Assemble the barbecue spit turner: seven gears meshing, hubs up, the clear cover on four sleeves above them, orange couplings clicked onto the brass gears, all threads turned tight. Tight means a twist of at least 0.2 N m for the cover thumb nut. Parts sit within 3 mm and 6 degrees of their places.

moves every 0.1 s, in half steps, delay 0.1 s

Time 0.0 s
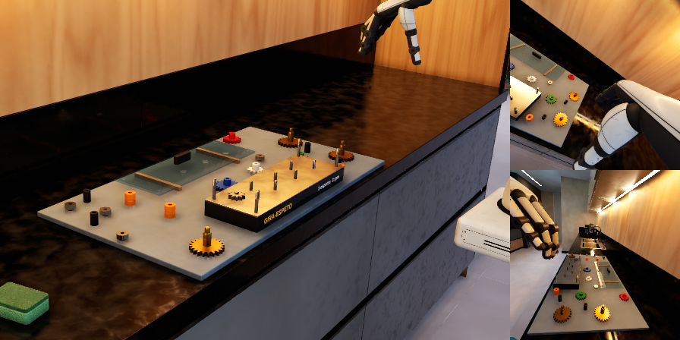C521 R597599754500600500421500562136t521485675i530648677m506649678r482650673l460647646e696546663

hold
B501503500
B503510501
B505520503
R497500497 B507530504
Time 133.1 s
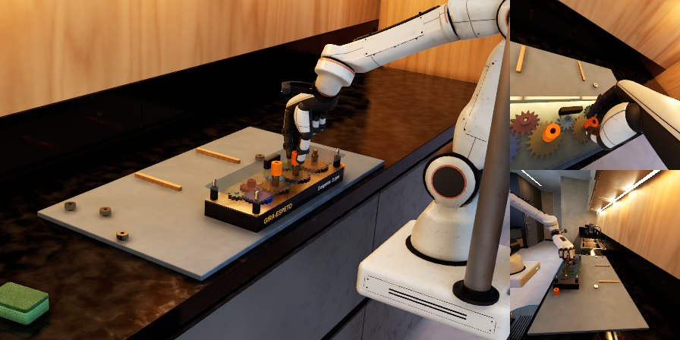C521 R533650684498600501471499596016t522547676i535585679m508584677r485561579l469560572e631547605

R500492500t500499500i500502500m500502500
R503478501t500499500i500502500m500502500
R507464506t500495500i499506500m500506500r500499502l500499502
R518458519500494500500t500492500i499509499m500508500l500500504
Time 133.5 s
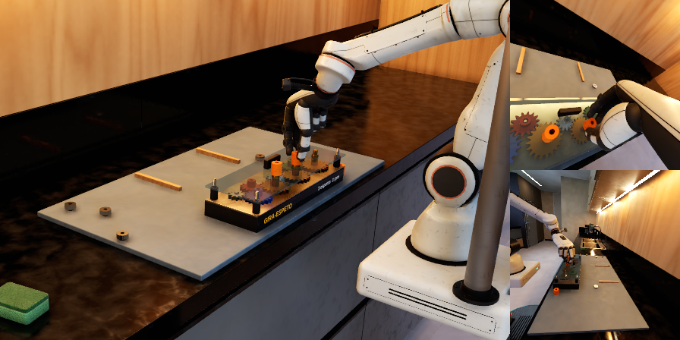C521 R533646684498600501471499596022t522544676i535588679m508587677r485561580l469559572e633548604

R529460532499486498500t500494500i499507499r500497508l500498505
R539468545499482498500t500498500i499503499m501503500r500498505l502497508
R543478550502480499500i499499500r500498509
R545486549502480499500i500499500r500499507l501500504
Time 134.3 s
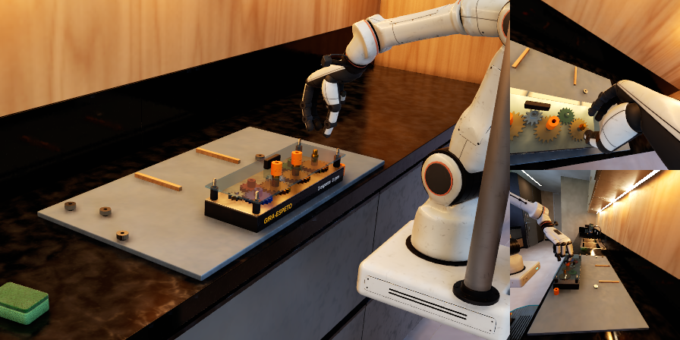C521 R550636703499600500447499585033t521539676i534594678m509593677r486557593l469556584e628549593

R540490542501482497500
R540490542502482499500
R541492544502480499500
R537502541499478498500
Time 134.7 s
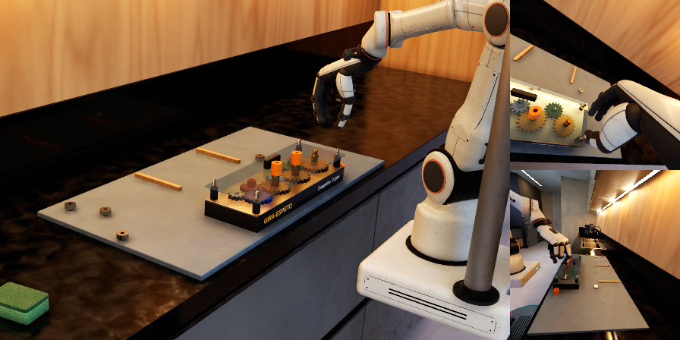C521 R558634712499600501436499577033t522539676i534594678m509593677r486557594l470555584e621547596

R535514540499476498500
R532540537501484497500
R530564533
R521584520
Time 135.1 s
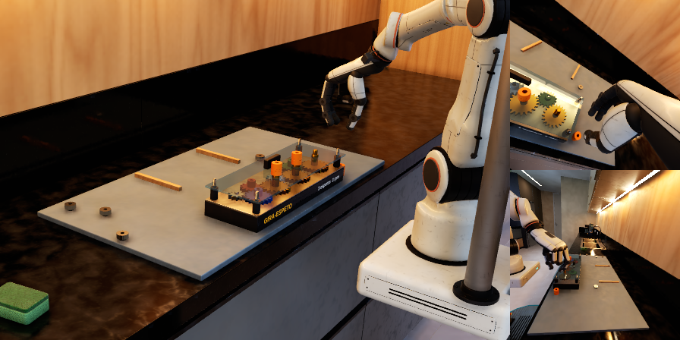C521 R565643720501600500427500568033t521539676i534594678m509593677r486557594l470555584e615545606

R510588509
R504574500
R501550497
R500524496
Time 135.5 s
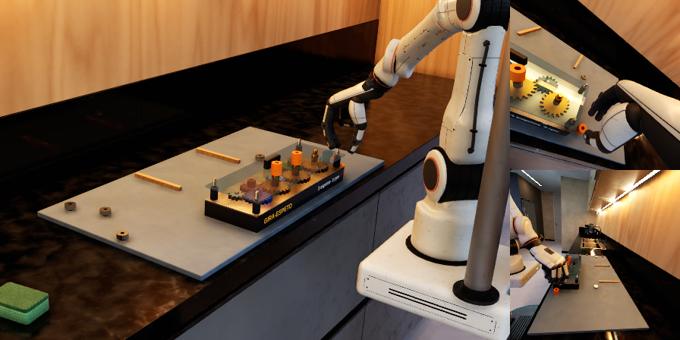C521 R566658721501600500427500569033t521539676i534594678m509593677r486557594l470555584e613544613

hold
R500498500
hold
R500502500
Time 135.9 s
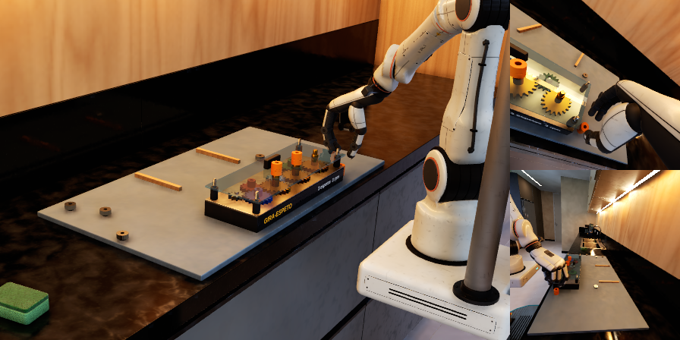C521 R566659721501600501427500569033t521539676i534594678m509593677r486557594l470555584e613544613

R499514498
R499528498
R500538500
R500542500
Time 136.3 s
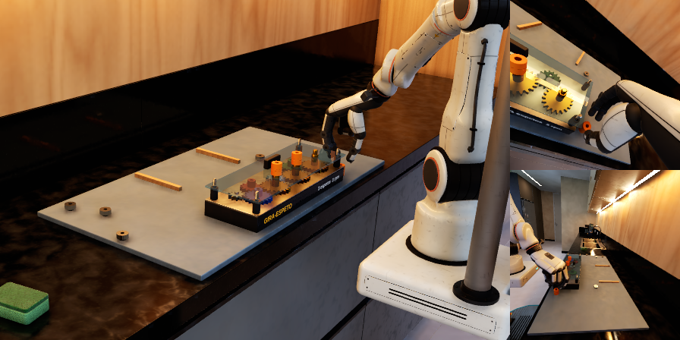C521 R566664721501600501427500569033t521539676i534594678m509593677r486557594l470555584e612544617

R500540500
R500530500501500502500
R502516499
hold
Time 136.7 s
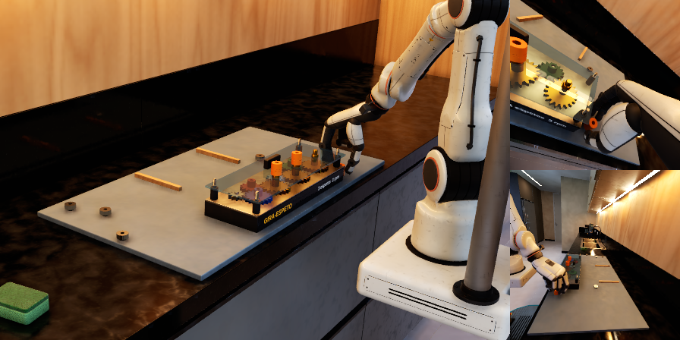C521 R566671721500600500427500569033t521539676i534594678m509593677r486557594l470555584e611545621

hold
Rt500502500i500498500m500498500
R499500498t500504500i500496500m500496500
Ri500496500
Rt500503500i500496500m500496500
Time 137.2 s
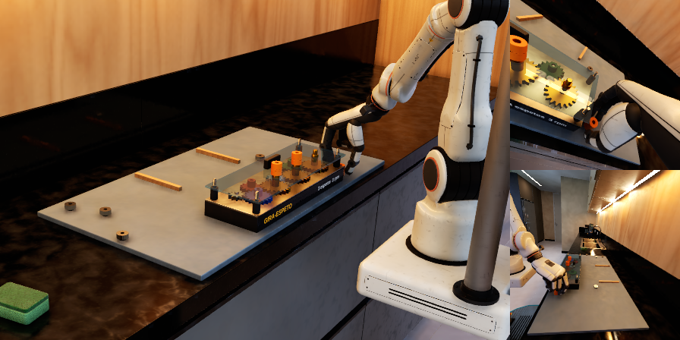C521 R566671721500600501427500569028t522542676i534591678m509591677r486557594l470555584e611545621

Rt500503500i500496500m500496500
Rt500503500i500496500m500496500
Rt500503500i500495500m500496500
Rt500499500i500495500m500496500
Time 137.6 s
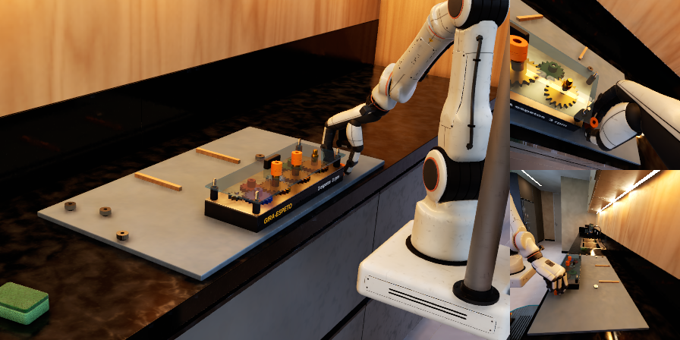C521 R566671721500600501427500569020t522545676i534587678m509586678r486557594l470555584e611545621

Rt499500500i499500500m500501500
Rt501512497i498496498m499497498r500500498l500501498
Rt502525492i498492496m499492496r500500496l501501496
Rt503531489i498486495m499487494r500500496
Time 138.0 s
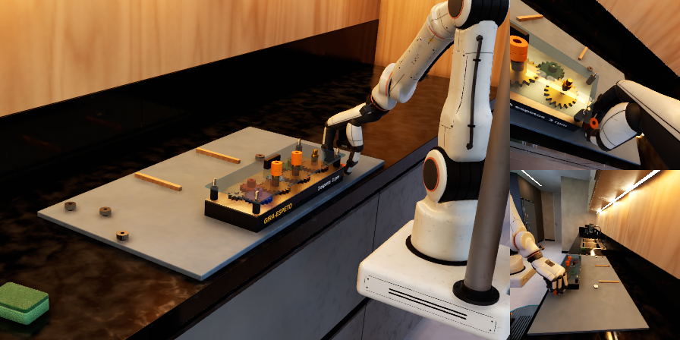C521 R566671721500600501427500569018t521546676i533586678m509585677r486557593l469556583e611545621

Rt503527490i498485495m500487494r500500496l501501496
Rm500486494r500500496l501501497
Ri497485495r500501496l501501497
Rr500501496l500501497
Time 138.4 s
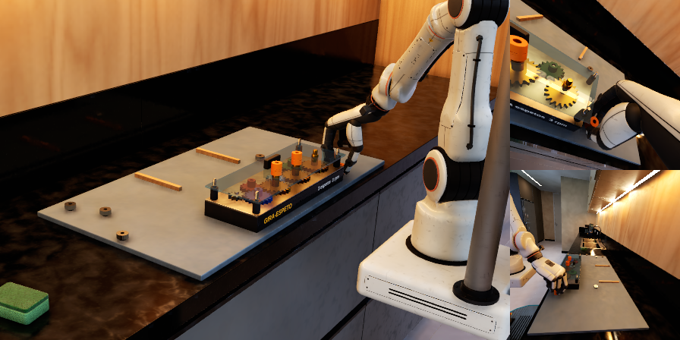C521 R566671721500600501427500569015t522549675i534585678m509585677r486557588l470557578e611545621

Rr500501496l500501497
R500496500
R500484500r500501496l500501497
R500466500
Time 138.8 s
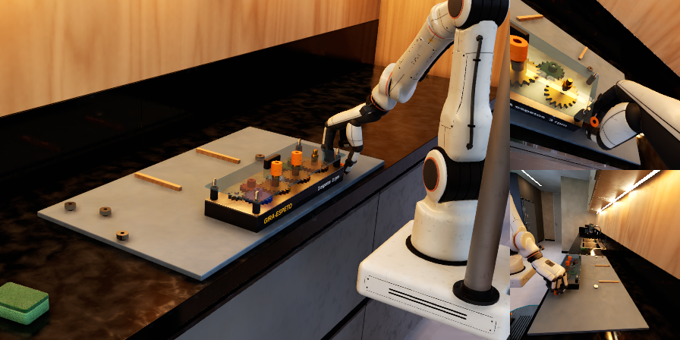C521 R566670721500600500427500569015t522548675i534585678m509584677r486558583l470558575e612545620

R502442499
R499420498r499502498l500501499
R493400492
R481396484497498499500
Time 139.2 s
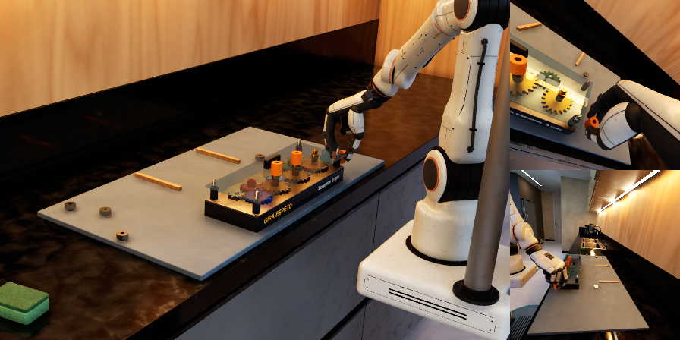C521 R566657721500600501427499569015t522548675i534585678m509584677r486559580l469560573e614545610

R458414463497490499500
R435442444500482500500
R429472439500480500500
R437494443498482501500
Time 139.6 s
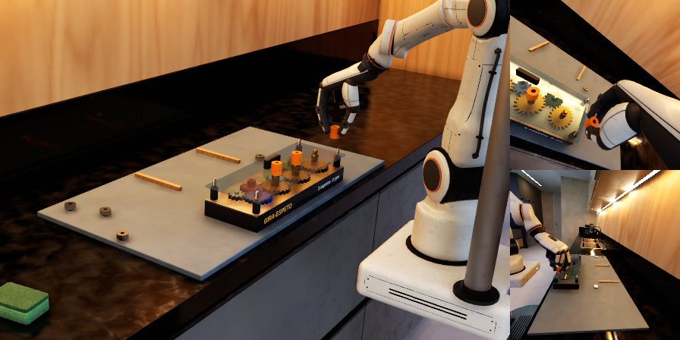C521 R556640712500600502422499562015t522548675i534585678m509584677r485560580l469560573e618546601

R452506459498486501500
R468504472498490501500
R483502485
hold
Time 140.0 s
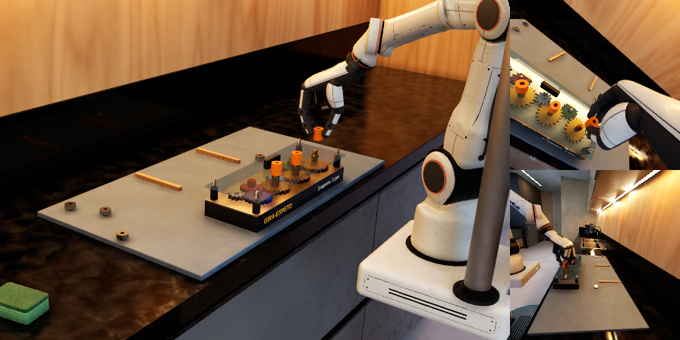C521 R547641704501600501417500555015t522548675i534585678m509584677r485560580l469560573e620546601

hold
R500500500499500503500
hold
hold
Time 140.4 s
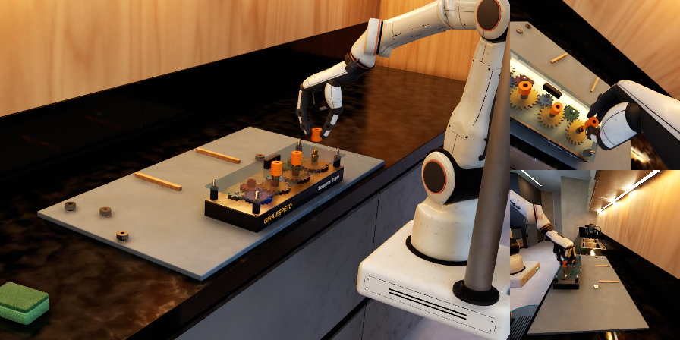C521 R546641704500600501416500555015t522548675i534585678m509584677r485560580l469560573e620546601

R501514497498500501500
R503528497
R502532499
R500524500501500502500
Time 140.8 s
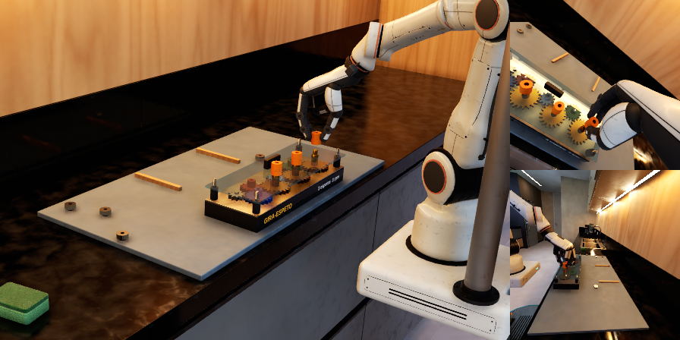C521 R547645703500600500416500555015t522548675i534585678m509584677r485560580l469560573e619546602

R500518500
R503518501
R501522502
R500528500
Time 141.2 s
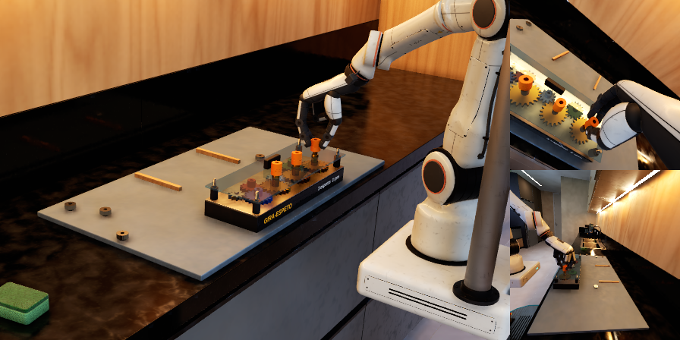C521 R547649704499600500417499555015t522549675i534585678m509584677r485560580l469560573e618545604

R501524497
R501518497
R501504497
R501498497
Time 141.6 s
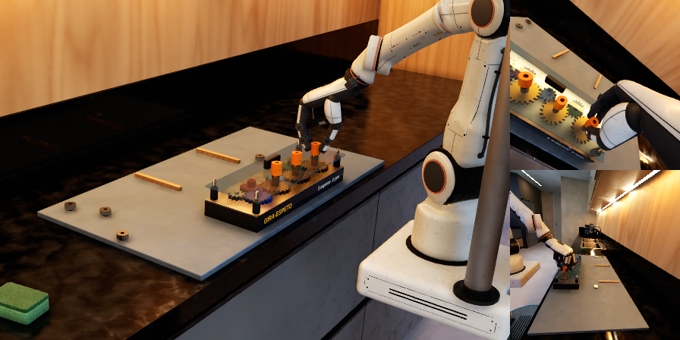C521 R547651704499600500417499555015t522548675i534585678m509584677r485560580l469560573e618545604

R500492500
R500486500
R500486500
hold
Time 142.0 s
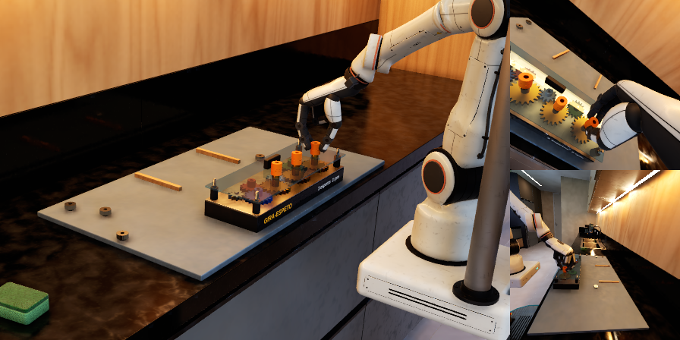C521 R546649704499600500417499555015t522548675i534585678m509584677r485560580l469560573e619546603

hold
hold
R502502499
R502506499t501520494i498489496m499490496r500501499
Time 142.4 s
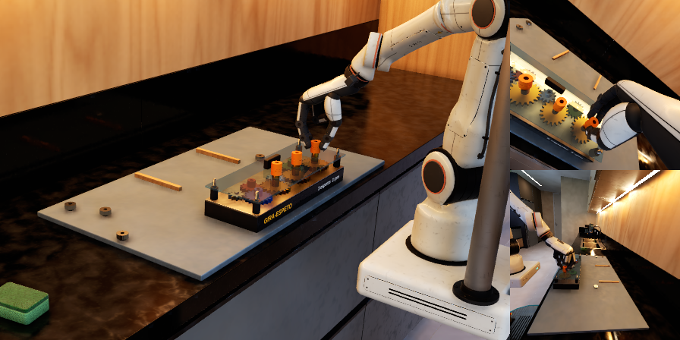C521 R547649704499600500416499555015t522548675i534585678m509584677r485560580l469560573e618545603

R500508500t500507498i499496499m500497499
R500506500t500499500i500501500m500501500r500499500
R502498499t500499500i500502500r500499500
R502492499t500499500i500502500m500502500
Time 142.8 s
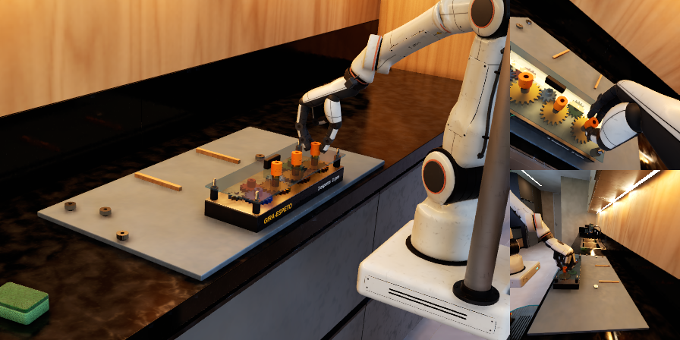C521 R547650704499600500416499555019t522546676i534587678m509586677r486560580l469560572e618545604

R500476500t500498500i500502500m500502500
R495458498t500495500i500506500m500506500r500500502l500499502
R475440486t500493500m500507500r500499502l500500504
R449436473500498500500t500496500r500498508l500498505
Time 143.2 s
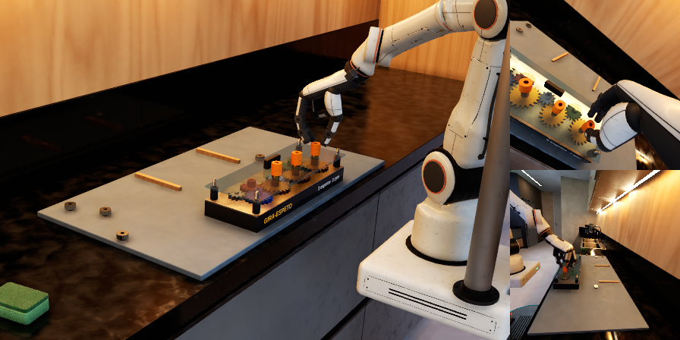C521 R544642702499600500417499555029t521541676i534592678m509591677r486559581l468559574e620546601

R417464457499488498500i499501500l501497508
R393500445499478498500l501498505
R380520439498476501500r500500503
R380522439499478503500t500500501r500500503l501500502
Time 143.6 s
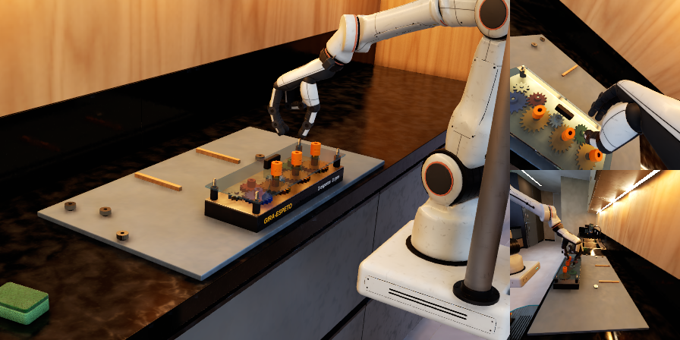C521 R523639692501600500410501544033t521539676i533593678m509594677r486557588l469557581e620545607

R381524437499480503500r500500503
R379524436500480504500r500500503
R379524437500480504500r500500503l500499502
R377524436500480504500
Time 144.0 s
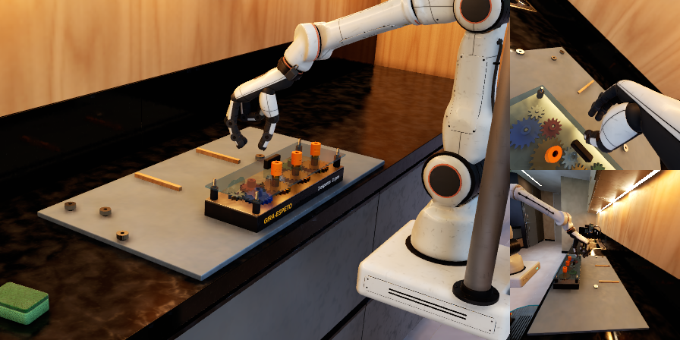C521 R497644678502600501405501530033t521539677i533593678m509594677r486557592l469556583e610544618

R382524439498480505500
R381524437498480505500l501500501
R382524439500482504500
R379524437500480504500l501500500
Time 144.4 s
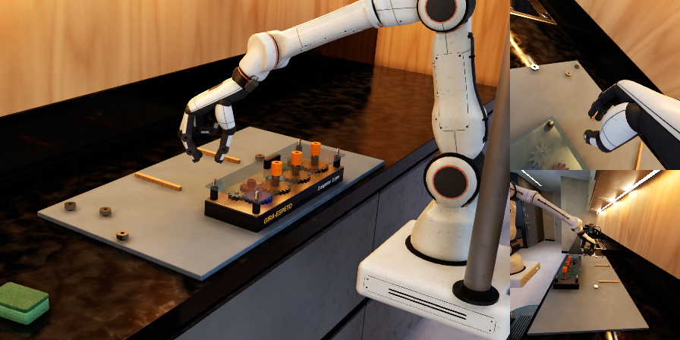C521 R471650665502600501401502516033t521539677i533593678m509594677r486557594l470556585e592547625

R382522439498480505500
R382522439498482505500
R381524437500482504500
R381524437500480504500
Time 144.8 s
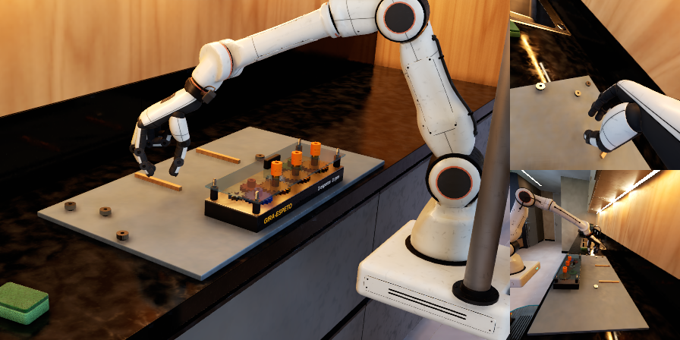C521 R445655651502600501400502502033t521539677i533593678m509594677r486557594l470556585e571556628

R393520445498482505500
R404518451498484505500
R430514463500488504500
R455508477500492504500
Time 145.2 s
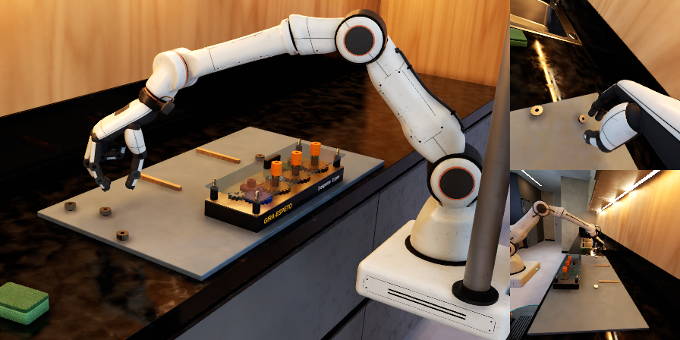C521 R424659641502600501401502490033t521539677i533593678m509594677r486557594l470556585e554568628

R479502489
hold
hold
hold
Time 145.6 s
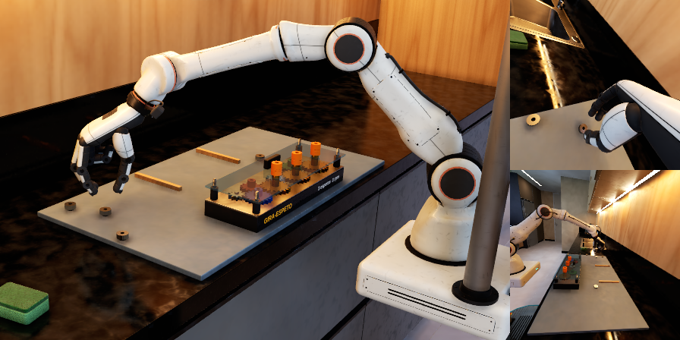C521 R421659639501600501401501488033t521539677i533593678m509594677r486557594l470556585e552569628

hold
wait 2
R503498503
hold
hold
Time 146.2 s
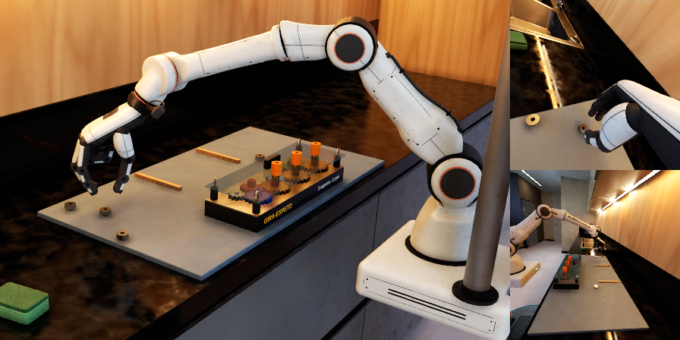C521 R421660639500600500401500489033t521539677i533593678m509594677r486557594l470556585e552569628

hold
R504512499
R504528499
R503544501
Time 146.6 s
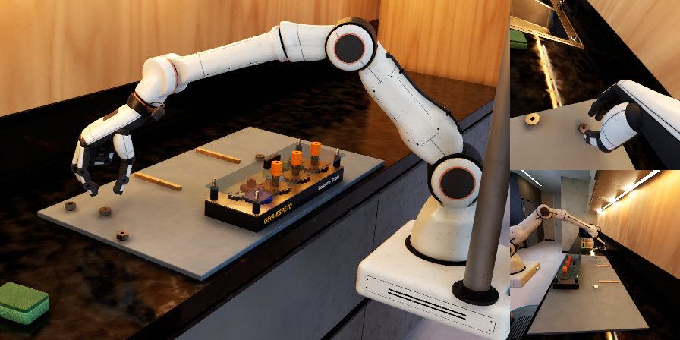C521 R421663639500600500401500489033t521539677i533593678m509594677r486557594l470556585e552570628

R503548501
R503544501
R502532499
R504516500
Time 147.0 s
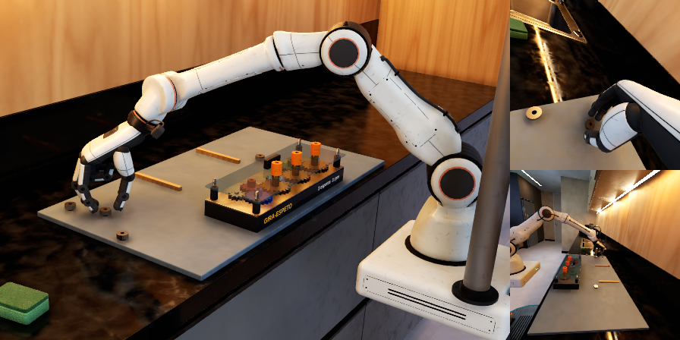C521 R421672639500600500401501488033t521539677i533593678m509594677r486557594l470556585e549572629

R504504500
hold
Rt500504500i500498500m500498501
Rt500506500i500496500m500496501
Ri500496500m500496500
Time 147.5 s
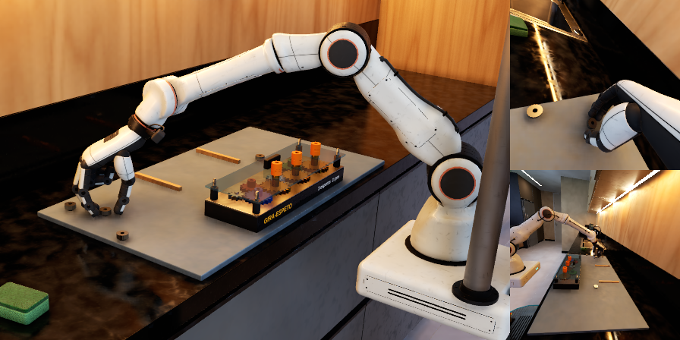C521 R421673639500600500401500489028t521542677i533591678m509592678r486557594l470556585e549572629

Rt500506500i500496500m500494500
Rt500505500i500496500m500494500
Rt500505500i500495500m500495500
Rt500502499i500499500m500499499
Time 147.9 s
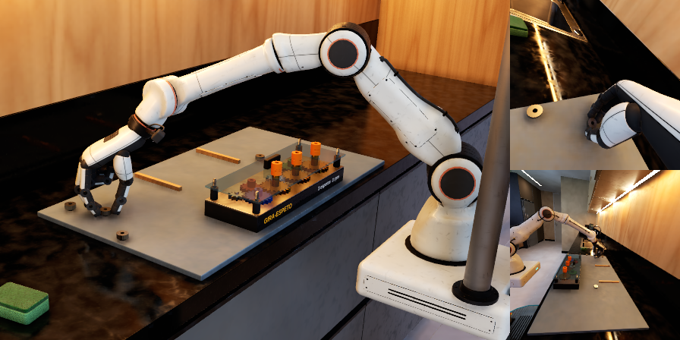C521 R421673639500600500401500489019t521546678i534587678m509586679r486557594l470556585e549572629

Rt500508497i500498499m500497498r500500499l500500499
Rt501513496i499496498m500495497r500500496l500500496
Rt501516495i499493498m500493497l501500496
Rr500500496l501501496
Ri499493498r500500496l501501496
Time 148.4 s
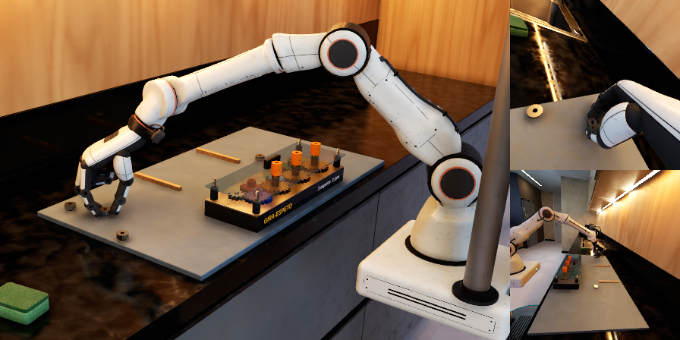C521 R421673639500600500401500489017t522549676i534587678m509586678r486557590l470556581e549572629

Rt501513496r500500496
Rr500501496l500501497
Rr500501496l500501497
hold
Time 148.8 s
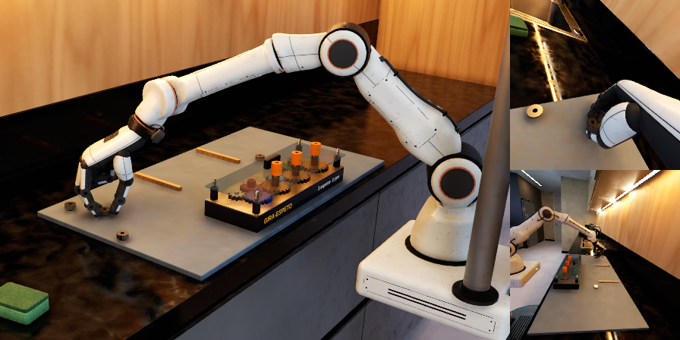C521 R421673639500600500401500489016t522549676i534587678m509586678r486558585l470557577e549572629

Rr499501496l500501497
R503488501
R504472500
R521458498498504501500r500502498l500501498
